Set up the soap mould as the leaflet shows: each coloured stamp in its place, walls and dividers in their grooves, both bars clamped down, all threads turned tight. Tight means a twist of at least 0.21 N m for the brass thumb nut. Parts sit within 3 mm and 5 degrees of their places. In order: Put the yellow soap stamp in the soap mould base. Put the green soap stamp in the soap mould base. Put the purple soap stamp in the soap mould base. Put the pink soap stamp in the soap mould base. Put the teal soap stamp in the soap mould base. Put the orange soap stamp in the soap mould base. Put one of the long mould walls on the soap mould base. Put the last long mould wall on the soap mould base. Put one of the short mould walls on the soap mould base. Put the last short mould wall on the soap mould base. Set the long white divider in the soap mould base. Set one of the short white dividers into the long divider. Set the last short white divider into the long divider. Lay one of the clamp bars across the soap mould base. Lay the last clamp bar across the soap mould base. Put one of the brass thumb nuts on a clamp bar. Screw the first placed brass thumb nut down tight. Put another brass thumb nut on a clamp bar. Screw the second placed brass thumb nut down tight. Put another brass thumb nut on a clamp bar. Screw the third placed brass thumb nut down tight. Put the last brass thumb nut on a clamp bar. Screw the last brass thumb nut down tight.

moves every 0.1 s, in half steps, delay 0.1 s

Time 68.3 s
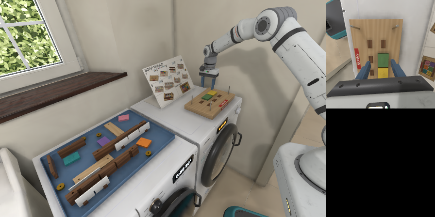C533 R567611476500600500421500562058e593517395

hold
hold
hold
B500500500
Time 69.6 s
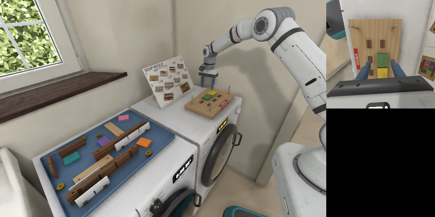C533 R566611477500600500422500562058e592517396

R498498490500502500500 B498500502
R484498475500506500500
R468496451500512500500
R448494430500518500500
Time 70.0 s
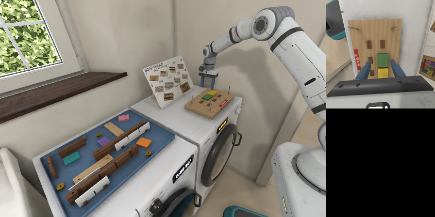C533 R566611476500600500423500564058e592516395

R438496414500522500500
R440492405500526500500
R440494403500526500500
R437496403498526499500
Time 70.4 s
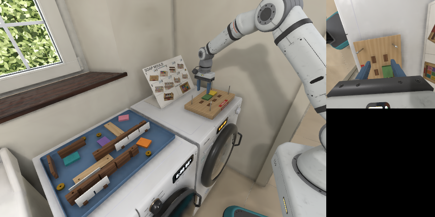C533 R555610460500600501434499575058e588507385

R438496401498526499500
R440492403500528500500
R441494404500528500500
R440494405500526500500
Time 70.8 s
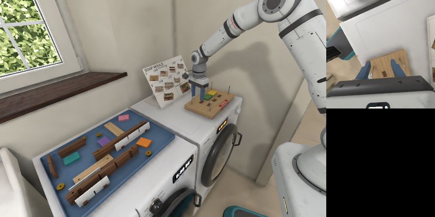C533 R542609440500600501449500586058e582500374

R440496405499526502500
R439494404499526502500
R440494403498528499500
R439494404498528499500
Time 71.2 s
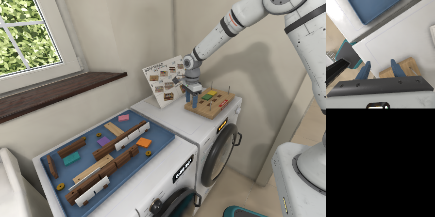C533 R529609421500600501466499594058e578495364

R439496404500526500500
R439494404500526500500
R440494403500526500500
R439496404499528502500
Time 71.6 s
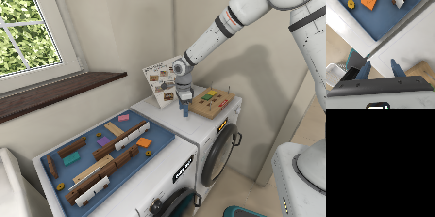C533 R516608401500600501484499599058e573493354

R439496404499526502500
R439494404499526502500
R439494404500526500500
R439496404500528500500
